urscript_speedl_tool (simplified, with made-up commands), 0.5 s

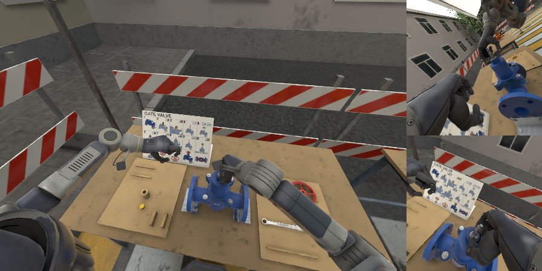R 65 513 309, -34 94 3, 9 -1 100, 7, tips 18 31 105, 18 64 108, 6 44 74, -10 41 66, -21 39 60. L -124 518 392, 44 89 9, -87 45 -18, 13, tips 18 -27 107, 17 -67 107, 6 -43 74, -10 -40 66, -22 -39 59. Base. Camera 1516, 0 70 71, 100 0 0

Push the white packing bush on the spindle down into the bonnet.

right: speedl(in_tool([0.008, 0.002, -0.022, 0.05, 0.00, -0.11]), a=5)
right: rq_move(184)
right: set_thumb([-0.002, -0.025, 0.000])
right: set_index([-0.002, 0.019, 0.000])
right: set_middle([0.000, 0.000, 0.000])
right: set_ring([0.000, 0.000, 0.000])
right: set_little([0.000, 0.000, 0.000])
left: speedl(in_tool([-0.001, 0.000, 0.000, 0.00, 0.00, 0.00]), a=5)
left: rq_move(219)
left: set_thumb([0.000, 0.000, 0.000])
left: set_index([0.000, 0.000, 0.000])
left: set_middle([0.000, 0.000, 0.000])
left: set_ring([0.000, 0.000, 0.000])
left: set_little([0.000, 0.000, 0.000])
set_base([0.000, 0.000, 0.000])
